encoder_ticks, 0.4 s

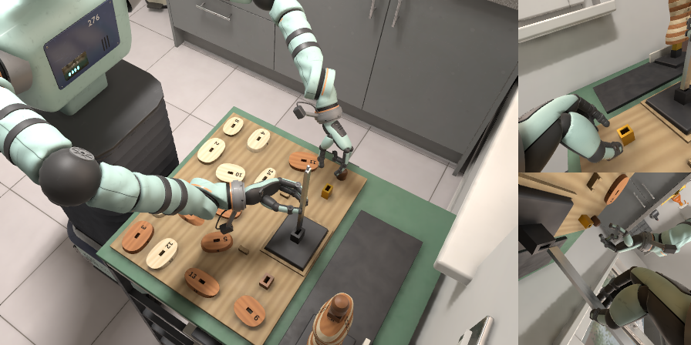R joints 97 31 -121 84 -27 -63 82, 653 2 170, 100 4 2, -4 100 -1, 10, tips 12 27 105, 17 50 105, 3 49 105. L joints 65 54 -66 79 78 -38 62, 637 181 82, 0 -46 -89, -100 0 0, 17, tips 13 -19 104, 13 -60 105, 5 -36 62. Torso joints 227. Base. Camera 856 -448 983, -32 48 -82, 83 55 -1
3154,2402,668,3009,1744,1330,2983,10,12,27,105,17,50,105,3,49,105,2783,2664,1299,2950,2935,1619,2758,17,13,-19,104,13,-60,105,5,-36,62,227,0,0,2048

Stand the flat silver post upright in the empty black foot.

3151,2410,668,3020,1742,1325,2981,0,11,31,104,18,49,104,4,47,104,2782,2664,1299,2950,2935,1619,2758,17,12,-19,104,13,-60,105,5,-36,62,227,0,0,2048
